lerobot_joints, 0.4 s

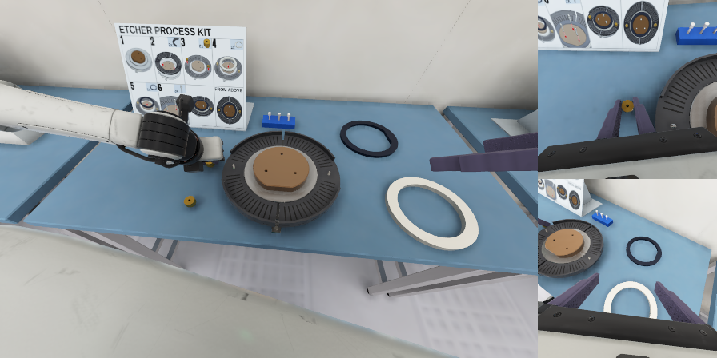R joints 66 80 -42 125 -85 73 9, 460 -268 183, 53 37 -77, 58 -82 0, 128. L joints 108 60 -119 136 -130 80 104, 452 286 23, 54 22 -81, 37 -93 0, 27. Torso joints 311. Camera 142 19 412, 59 16 -79, 26 -97 0
{"right_j1.pos": 66.2, "right_j2.pos": 80.4, "right_j3.pos": -41.8, "right_j4.pos": 124.7, "right_j5.pos": -85.2, "right_j6.pos": 72.8, "right_j7.pos": 9.5, "right_grip.pos": 100, "left_j1.pos": 107.6, "left_j2.pos": 60.3, "left_j3.pos": -119.5, "left_j4.pos": 136.0, "left_j5.pos": -130.3, "left_j6.pos": 80.4, "left_j7.pos": 104.0, "left_grip.pos": 21, "t1.pos": 311.0}

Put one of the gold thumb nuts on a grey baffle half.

{"right_j1.pos": 66.1, "right_j2.pos": 80.5, "right_j3.pos": -41.7, "right_j4.pos": 124.8, "right_j5.pos": -85.1, "right_j6.pos": 72.8, "right_j7.pos": 9.4, "right_grip.pos": 100, "left_j1.pos": 108.8, "left_j2.pos": 60.7, "left_j3.pos": -118.4, "left_j4.pos": 136.3, "left_j5.pos": -128.4, "left_j6.pos": 81.2, "left_j7.pos": 103.0, "left_grip.pos": 0, "t1.pos": 311.0}
